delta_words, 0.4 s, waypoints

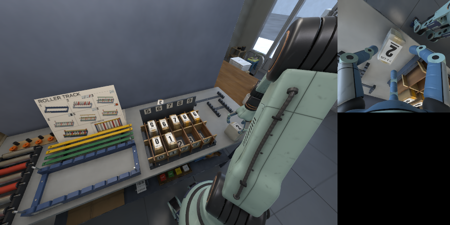R 413 549 402, 0 100 -1, -91 -1 -42, 79, tips 0 -48 147, 41 23 147, -41 24 147. Base. Head -30 47. Camera 1528, 0 74 68, 100 0 0

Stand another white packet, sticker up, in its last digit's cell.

R right 1 down 27 near 2 tipaway 0 open 1t500500500i500500500m500500500 B500500500 E500500
